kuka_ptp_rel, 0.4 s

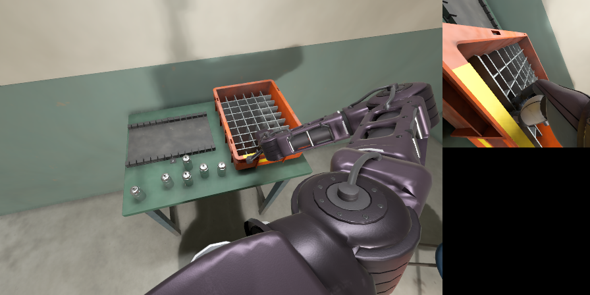R joints 61 80 -112 120 4 -67 95, 356 -398 75, -4 -32 -95, 94 -34 8, 0, tips 12 34 105, 20 45 105, 6 45 105, -9 36 47, -18 35 43. Torso joints 771. Base. Head -33 56. Camera 109 -42 660, 47 -30 -83, -55 -84 0

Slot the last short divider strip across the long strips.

PTP_REL {A1 -1.14, A2 -2.24, A3 -0.15, A4 -2.64, A5 0.81, A6 0.16, A7 0.25}
SET_thumb({thumb_x -1.2, thumb_y -10.1, thumb_z 3.6})
SET_index({index_x 0.9, index_y 4.6, index_z 1.7})
SET_middle({middle_x 1.2, middle_y 4.7, middle_z 2.6})
